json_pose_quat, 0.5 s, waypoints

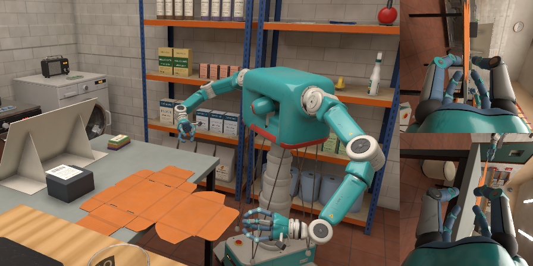R 409 -219 829, 13 93 -34, 72 15 68, 40, tips 0 -27 123, 26 0 123, 0 27 123, -26 0 123. L 491 511 811, 79 -62 -6, 47 52 71, 30, tips 0 22 123, 22 0 123, 0 -22 123, -21 0 123. Base. Camera 976 1266 1424, -37 -87 -34, -92 39 2
{"right": {"position": [0.409, -0.219, 0.829], "rotation": [0.179, -0.358, -0.736, -0.546], "gripper": 0.040, "thumb": [0.000, -0.027, 0.123], "index": [0.026, 0.000, 0.123], "middle": [0.000, 0.027, 0.123], "ring": [-0.026, 0.000, 0.123]}, "left": {"position": [0.491, 0.511, 0.811], "rotation": [0.683, 0.487, 0.542, 0.045], "gripper": 0.030, "thumb": [0.000, 0.022, 0.123], "index": [0.022, 0.000, 0.123], "middle": [0.000, -0.022, 0.123], "ring": [-0.021, 0.000, 0.123]}, "base": [0.000, 0.000, 0.000]}

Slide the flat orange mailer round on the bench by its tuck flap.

{"right": {"index": [0.027, 0.000, 0.123], "ring": [-0.027, 0.000, 0.123]}, "left": {"position": [0.531, 0.460, 0.803], "rotation": [0.706, 0.467, 0.531, 0.041], "index": [0.021, 0.000, 0.123], "middle": [0.000, -0.021, 0.123]}}
